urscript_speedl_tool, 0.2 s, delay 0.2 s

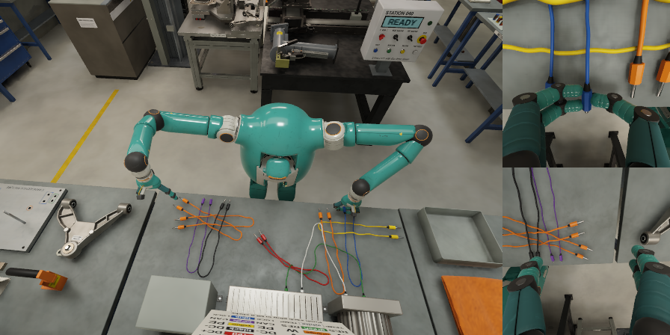R -396 889 514, 0 100 1, -100 0 8, 126, tips 0 -75 146, 12 74 147, -12 74 147. L 469 1126 561, 0 100 3, -99 -1 16, 8, tips 0 14 128, 12 -12 129, -12 -11 130. Base. Camera 1972, 0 80 60, 100 0 0

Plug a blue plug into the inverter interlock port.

speedl(in_tool([0.000, 0.000, 0.000, 0.00, 0.00, 0.00]), a=5) # right
rq_move(0) # right
set_thumb([0.000, 0.000, 0.000]) # right
set_index([0.000, 0.000, 0.000]) # right
set_middle([0.000, 0.000, 0.000]) # right
speedl(in_tool([0.004, -0.002, -0.068, 0.00, 0.00, 0.00]), a=5) # left
rq_move(255) # left
set_thumb([0.000, 0.000, 0.000]) # left
set_index([0.000, 0.000, 0.000]) # left
set_middle([0.000, 0.000, 0.000]) # left
set_base([0.000, 0.000, 0.00])
